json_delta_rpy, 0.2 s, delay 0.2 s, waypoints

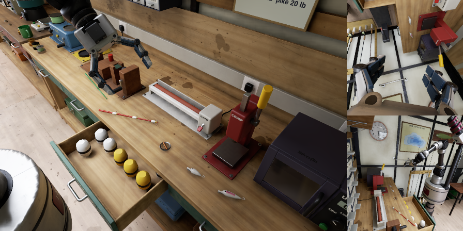R 452 -70 1310, 17 -70 -69, 91 -16 38, 107. Camera 224 -495 1616, 49 55 -68, 75 -66 0

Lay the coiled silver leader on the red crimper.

{"arm": {"position": {"x": 17.0, "y": 9.2, "z": -56.2}, "rotation": {"roll": 15.6, "pitch": -6.4, "yaw": -8.1}, "grip": 0.82}}
